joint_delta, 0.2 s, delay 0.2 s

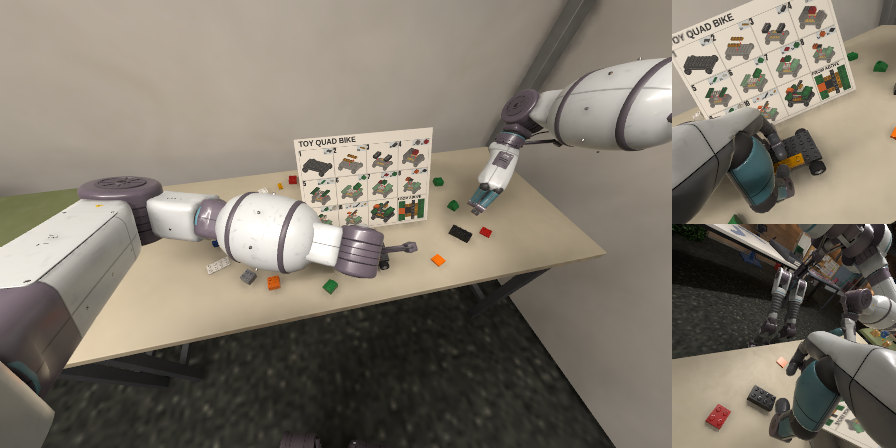R joints -47 138 48 72 141 -89 -134, 724 -358 127, 0 0 -100, -84 54 0, 26, tips 24 26 133, 25 90 135, 9 55 93. L joints 96 32 -95 128 29 -93 118, 557 -42 43, 0 -22 -98, -96 -29 6, 1, tips 25 -42 134, 29 -71 136, 8 -55 79. Torso joints 419. Base. Head 6 51. Camera 218 8 605, 63 7 -77, 11 -99 0

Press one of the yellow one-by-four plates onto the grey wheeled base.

Rt500500500i500500500m499500500 L495505512488530517487499t502486493i501514491m500500500 B500500500
